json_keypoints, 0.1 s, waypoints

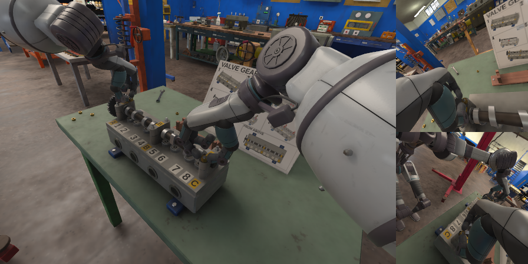R 592 -175 161, -1 0 -100, -28 96 0, 3, tips 24 41 133, 27 75 135, 9 54 93. L 636 206 163, -1 0 -100, -88 -48 1, 4, tips 24 -40 134, 26 -75 135, 9 -55 93. Base. Camera 341 -347 448, 64 50 -58, 65 -76 6
{"right": {"points": [592.9, -174.8, 280.7, 594.8, -186.0, 160.7, 588.2, -163.7, 160.7], "thumb": [24.5, 40.9, 133.3], "index": [26.5, 75.1, 135.4], "middle": [8.7, 54.0, 93.0]}, "left": {"points": [637.0, 205.5, 282.8, 625.4, 199.8, 162.9, 646.6, 211.4, 162.7], "thumb": [24.4, -40.5, 133.7], "index": [26.5, -75.4, 135.5], "middle": [8.9, -54.6, 92.5]}, "base": [0.0, 0.0, 0.000]}

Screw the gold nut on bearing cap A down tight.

{"right": {"points": [593.6, -175.6, 280.2, 595.5, -186.7, 160.2, 588.9, -164.6, 160.3], "thumb": [24.6, 41.1, 133.4], "index": [26.1, 74.9, 135.3], "middle": [8.7, 54.1, 93.2]}, "left": {"points": [639.1, 195.9, 281.8, 628.9, 190.3, 161.9, 648.5, 201.0, 161.8], "thumb": [23.4, -41.5, 132.7], "index": [26.2, -74.2, 135.0], "middle": [8.9, -54.2, 92.3]}}
